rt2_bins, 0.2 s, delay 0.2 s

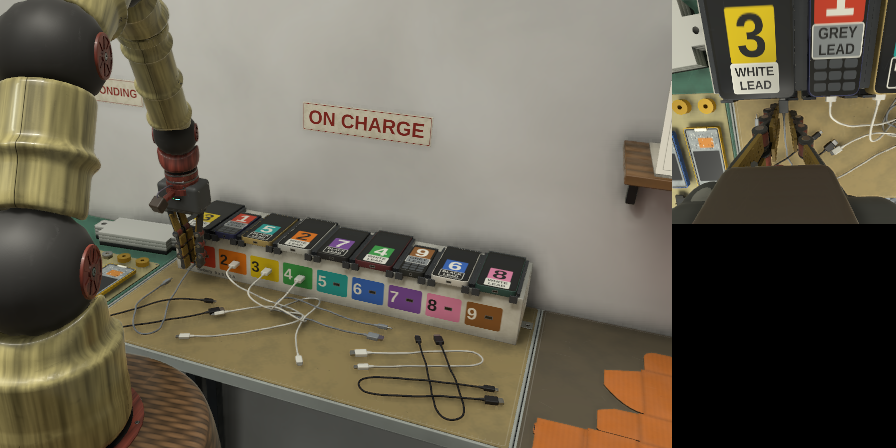R 675 140 65, 12 -2 -99, -14 -99 0, 15. Base. Camera -448 -409 682, 89 20 -40, 23 -97 3

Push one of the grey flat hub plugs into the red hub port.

0 136 127 129 127 124 128 255 128 128 128
